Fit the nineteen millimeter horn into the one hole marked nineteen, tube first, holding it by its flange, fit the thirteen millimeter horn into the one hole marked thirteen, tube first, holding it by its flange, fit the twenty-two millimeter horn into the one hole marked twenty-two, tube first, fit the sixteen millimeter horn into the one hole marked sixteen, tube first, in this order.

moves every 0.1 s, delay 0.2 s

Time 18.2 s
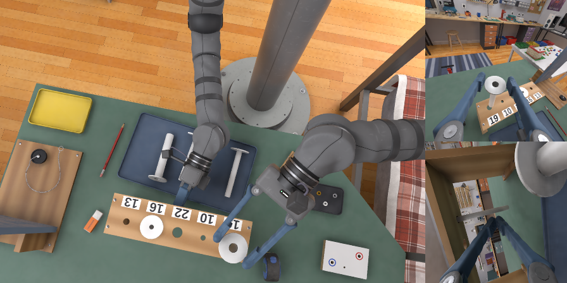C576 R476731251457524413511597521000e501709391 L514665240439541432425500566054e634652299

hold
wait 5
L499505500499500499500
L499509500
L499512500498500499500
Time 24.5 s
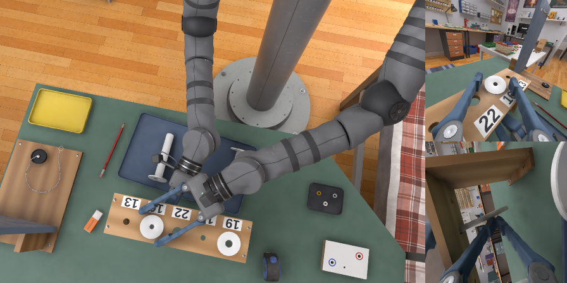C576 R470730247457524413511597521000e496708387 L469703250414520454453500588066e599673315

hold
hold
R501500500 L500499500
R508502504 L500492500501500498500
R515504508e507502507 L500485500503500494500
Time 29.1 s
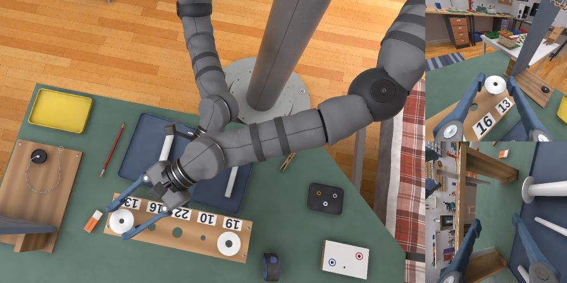C576 R484727268462549422485580558076e493709400 L453696253423539449445501584053e580646309

L501511500
hold
L500501500
hold
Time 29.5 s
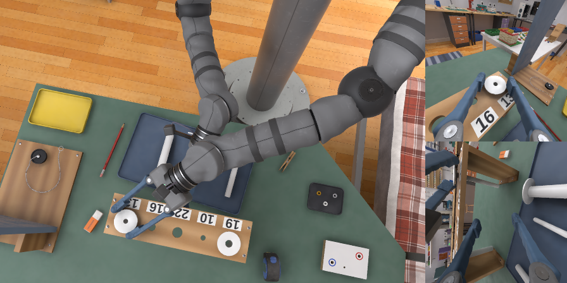C576 R484727269462551423483579560076e492709400 L453703253423539449445501584053e578652313

hold
hold
hold
R496499502504498502500 L502490499
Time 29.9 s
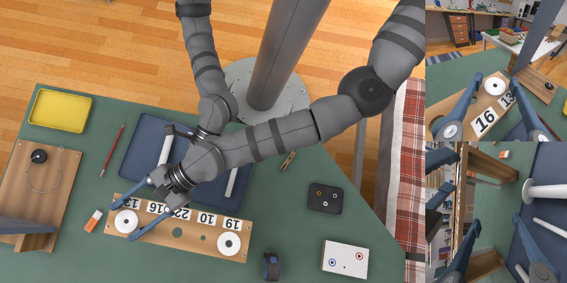C576 R484727269462551423483579560076e492709400 L453703253423539449445501584066e578652313

R493498504508496503500 L507481497500500499500
R491497505512493505500 L521477491501500498500
R492497506515491506500 L535479485502499496500
R492498506517489507500 L548482479503499494500e544469468
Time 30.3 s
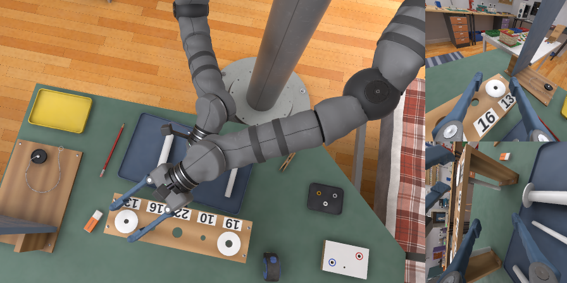C576 R482727270463554424480574563076e490709399 L455699252424539449445502584066e580650311

R493497506518488507500 L554485477504499493500
R492498506518487507500 L559488476505499492500
R492497506518486507500 L560489475506499492500
R491498506518486506500 L561490474506499491500
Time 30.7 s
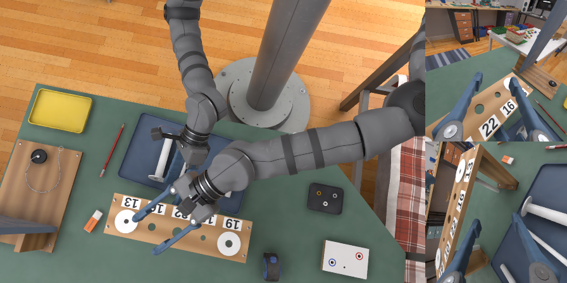C576 R480726272468566432464558573076e484707395 L472693245427546449444503583066e594640300

R492497506517485505500 L561490474505499491500
R492498506517485504500 L559490475505499491500
R492498507517485504500 L557491477505499492500
R492498507517484504500 L550492479504499493500
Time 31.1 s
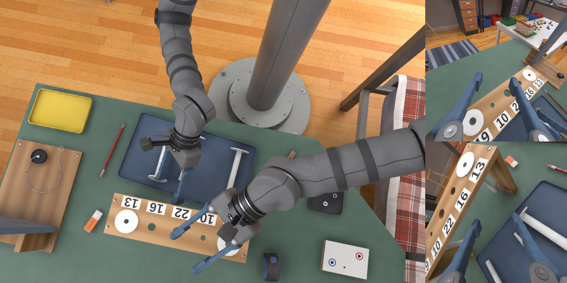C576 R477725274473577442446538575076e478705389 L494689236433556451443503582066e609623294

R492498507516484503500 L542493483504499495500e515465501
R491499507516483502500 L531495487e511476502
R491499506515483502500 L522496491501500498500e511488501
R491499506515483501500 L512498495e507496500
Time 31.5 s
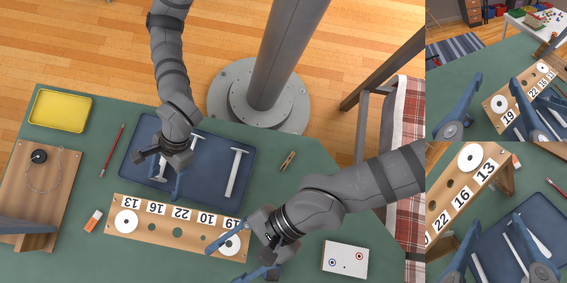C576 R474725277480587454430520568076e474702383 L511686229438563453442503582066e617608293

R491500507515483501500 Le504500500
R491500507514482500500
R492501506514482500500
R492503506513482499500
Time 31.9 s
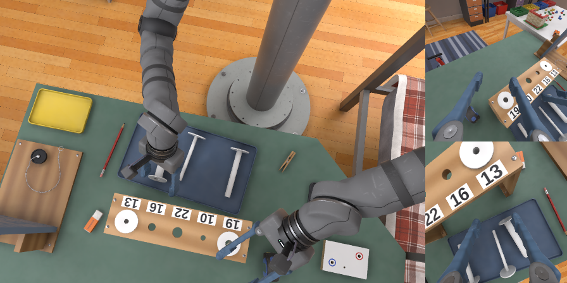C576 R470724279487594467416507554076e469698377 L515685228439564454443504582066e621605293

R493504505513482498500
R494506504511484498500
R496507503509487498500
R497509502506491498500e500497493
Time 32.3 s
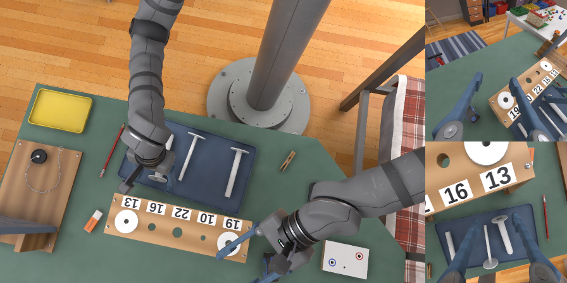C576 R468725281494598481406500533076e465694371 L515685228439564454442504582066e621605293

R498509501504494499500
R499507500
hold
hold
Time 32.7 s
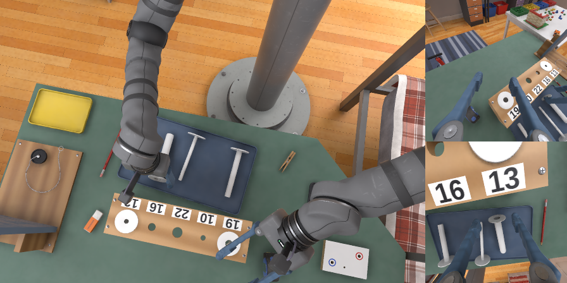C576 R466729282497599488403500523076e464692368 L515685228439564454442504582066e621605293

hold
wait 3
R501509499
R501518499
R500523499
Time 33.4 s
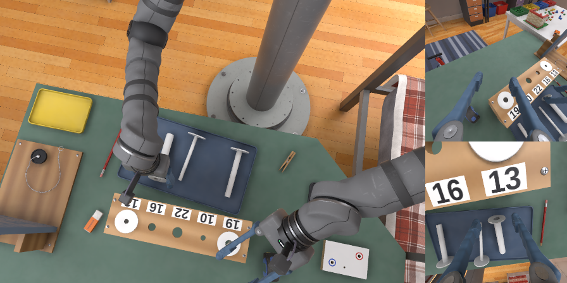C576 R466729282497599488403500522076e464692368 L515685228439564454442504582066e621605293

R500522499
R500519499
R500516499
hold
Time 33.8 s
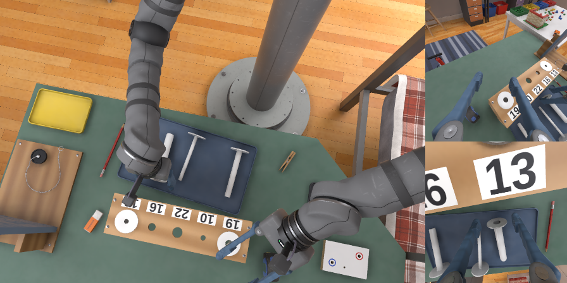C576 R467737281497599489403500522076e465693369 L515685228439564454442504582066e621605293

R500504500
hold
R500500500500500500468
hold
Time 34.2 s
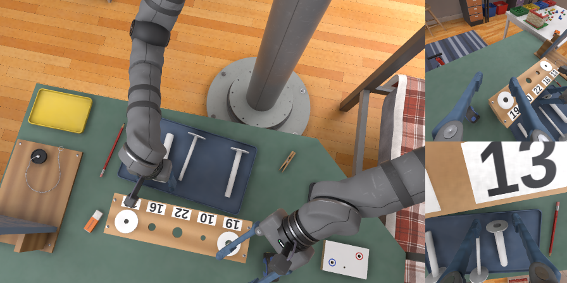C576 R467740281497599488403500522076e466693370 L515685228439564454442504582066e621605293

hold
R500500500
hold
hold
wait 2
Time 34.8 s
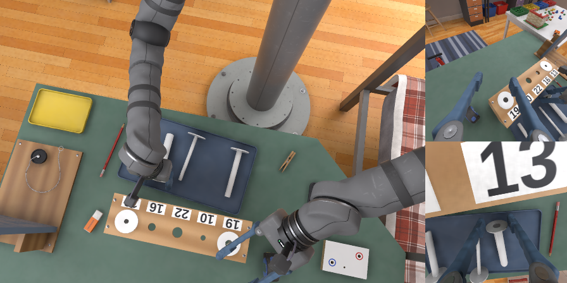C576 R466740281497599488403500522053e466693370 L515685228439564454442504582066e621605293

R500498500
R500489500e501500498
R500478500498500500500e500499498
R500464500494501502500e497500504
R500456500489502504500e494501511
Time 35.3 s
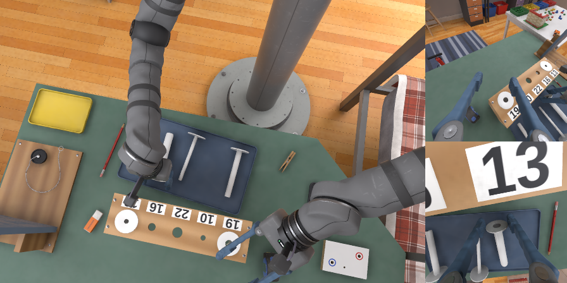C576 R467738281497599488403500522053e466693370 L515685228439564454442504582066e621605293

R500453500484502506500e493503517
R500455499482502506500e493504521
R500457499480501506500e493504523
R501458497480499507500e494504522
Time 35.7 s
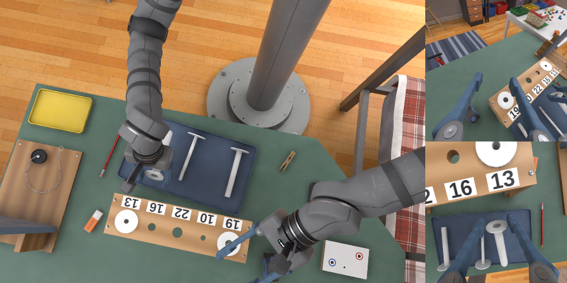C576 R467722281491596473403498525053e464694373 L515685228439564454443504582066e621605293

R502458496480498507500
R503458494480498507500
R505459493479497506500
R506459491479496506500e493500519
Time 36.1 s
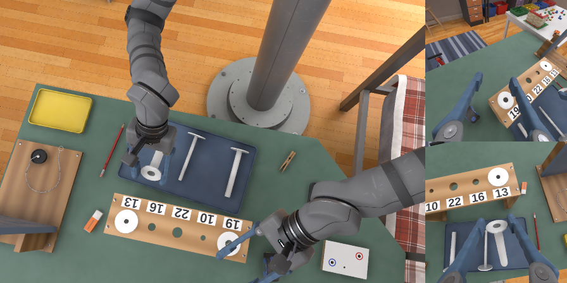C576 R467707280484585450403497524053e461695381 L515685228439564454442504582066e621605293

R507461489479495505500e494500518
R507461486479494505500e494500516
R508464484479493505500e493499515
R510465483479493504500
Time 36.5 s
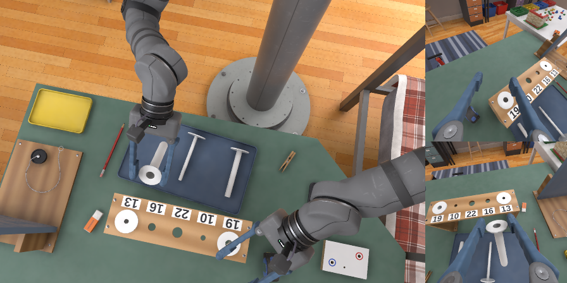C576 R469692277482568429402496521053e459695387 L515685228439564454443504582066e621605293

R512467481479493503500
R512469479479492502500
R513471477479492502500
R514474477479491501500e502502508
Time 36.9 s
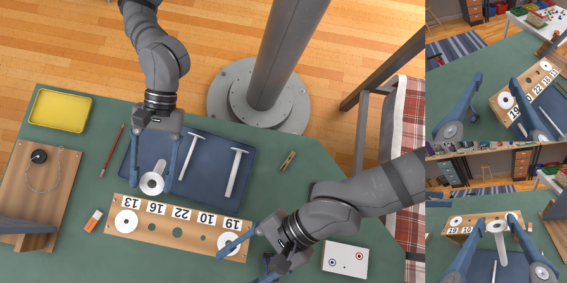C576 R473679270486547413401496513053e457695392 L515685228439564454442504582066e621605293

R514477476479491500500
R514478475479491499500
R514480474480492498500
R514482473482493498500
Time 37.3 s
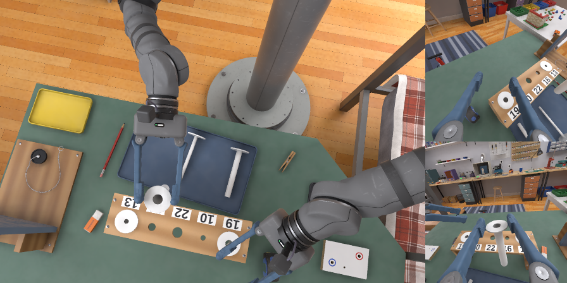C576 R478670261496523403400497504053e456695394 L515685228439564454442504582066e621605293

R513486472486494498500
R511492473491496499500
R508501479495498499500
R504507486
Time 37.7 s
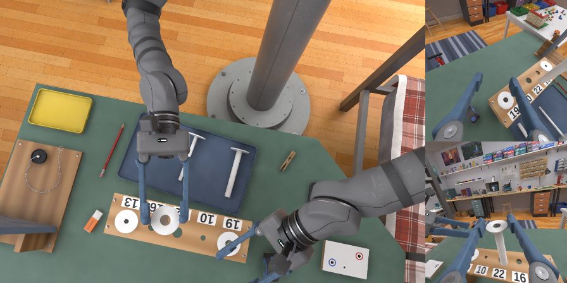C576 R483664251505503400400499495053e459696391 L515685228439564454442504582066e621605293

R502508493
hold
hold
hold
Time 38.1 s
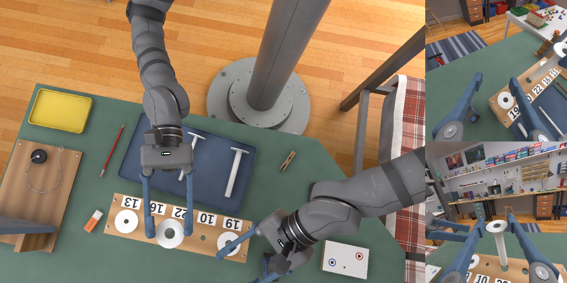C576 R485666247506500400400500494053e462697387 L515685228439564454442504582066e621605293

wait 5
R499505500501500499500
R499509499
R499511499e504503503
R499510500e505503503
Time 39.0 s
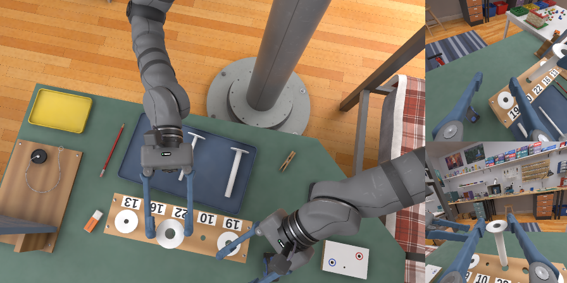C576 R485667247506500400400501494053e462697387 L515685228439564454442504582066e621605293

R499509500e504503503
R500510500e503502503
R501513500e504503504
R501519500e506504506
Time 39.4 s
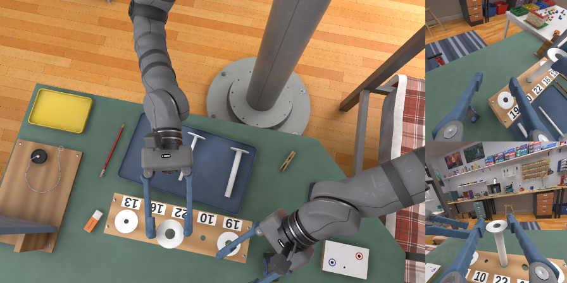C576 R484670246506500400400501494053e463698388 L515685228439564454442504582066e621605293

R500530500e510507509
R500541500e514509511
R500548500e514508512
R500550500
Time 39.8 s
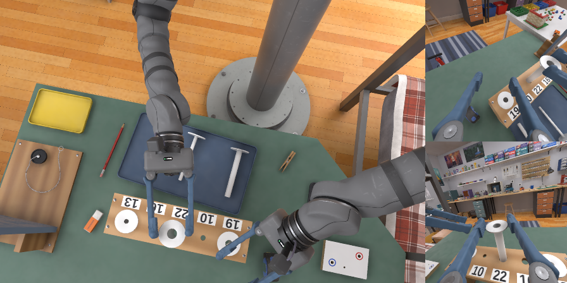C576 R485678246506501400400501494053e465699390 L515685228439564454442504582066e621605293

R500546500
R500540501
R500529501501500500500
R500521501501500500513
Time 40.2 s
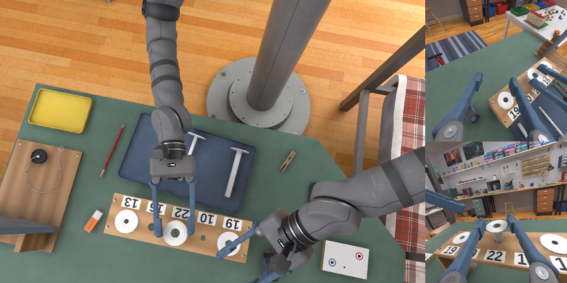C576 R485696246506500400400501494053e470702394 L515685228439564454442504582066e621605293

R500511500
hold
hold
hold
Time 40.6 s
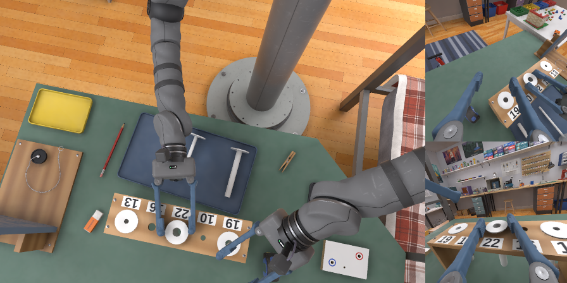C576 R484703246506501400400501494053e473704395 L515685228439564454442504582066e621605293

hold
hold
hold
R499491502 L502506511501499499510
R495482506 L504511523502498499500
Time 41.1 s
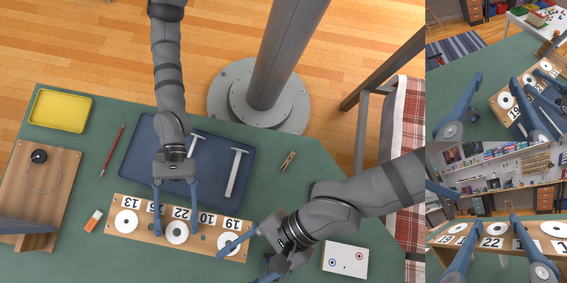C576 R484703246506501400400501494066e473704395 L515685228439564454442504582066e621605293

R487478518504500500500 L506518538504495498500
R478480531508501500500 L507522547506491497500
R470483542512502501500e450473535 L508525554508488496500
R466486549515502501500e445465538 L509525556508487496500
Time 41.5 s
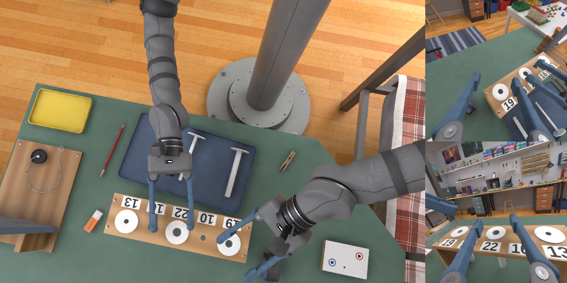C576 R481697250505504400400501495066e469702397 L517690237442567454439502579076e625609293

R464489552518502501500e442455539 L509526557508486496500
R463491553519502501500 L509527558508486495500
R462492553519502501500 L509528558508486495500
R462492553518502501500e448429536 L510528558508485495500
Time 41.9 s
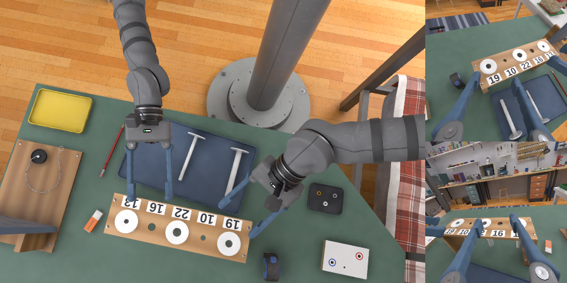C576 R469692268503523403400501498066e449690410 L520699257453574452427498568076e626614292

R462492554519503501500e454422535 L510529559508485495500
R463492553519503501500e466426535 L510528558507485495500
R464492552518502501500e480438534 L510528558507485494500
R466492549517502501500e492454534 L509528558506484494500
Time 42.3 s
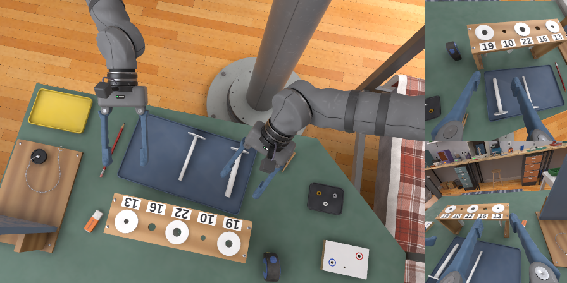C576 R455689288499544410400499501066e430666423 L523709279465581452416496553076e619618293

R470492544514502501500e501471532 L509529556505485494500
R474493537511502501500e506484528 L508530551505486495500
R479495528 L507530540504489496500
R484497519503501500500 L504529529503492497500
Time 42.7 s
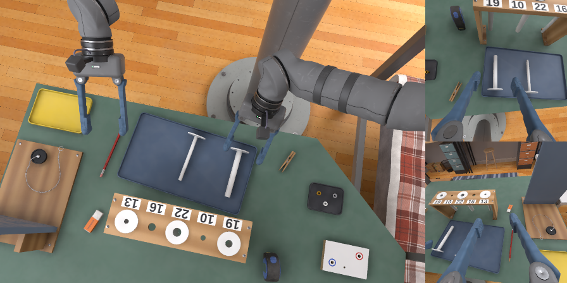C576 R443686305497561421400498502066e425648436 L526719299479586452407498536076e606624294

R490499511 L501525515
L500520504
L500512500
R499499500 L500505499
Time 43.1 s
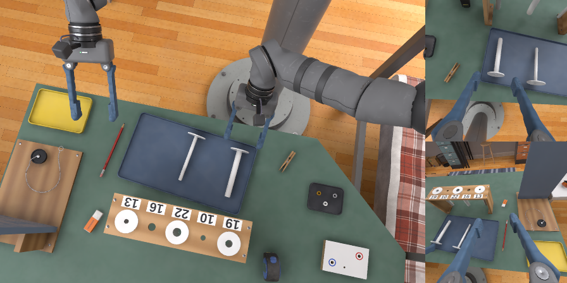C576 R438685311496564423400498503066e428647443 L527729308486588454404500528076e597631298

hold
hold
hold
hold
hold
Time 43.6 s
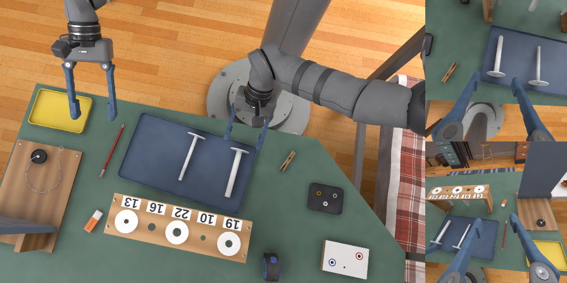C576 R438685311496564423400498503066e429647444 L527731308486588454404500528076e597633298

L499509498
L498517495
L498523494
L498521494
L499518496500500500500
L499515497
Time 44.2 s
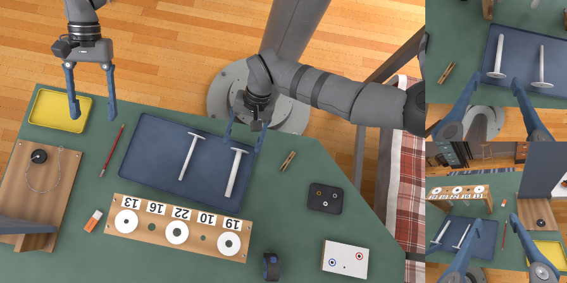C576 R438685311496564423400498503066e429647444 L527735307487588454404500528076e597636299

hold
L500504499
hold
L500500500500500500468
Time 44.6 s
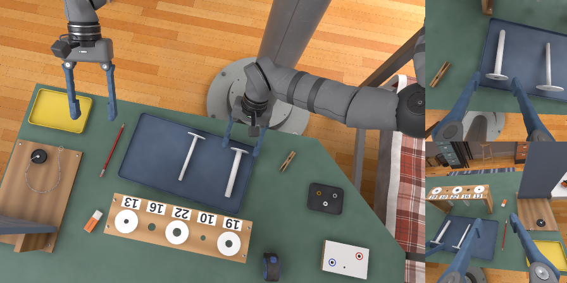C576 R438685311496564423400498503066e429647444 L526741306487588454404500527076e596641300

hold
hold
hold
hold
hold
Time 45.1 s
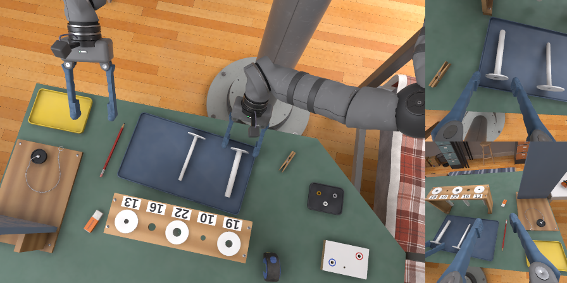C576 R438685311496564423400498503066e429647444 L526742306487588454404500528075e596641300

L500498500
L500489500
L500477499500499501500
L499463499501495505500
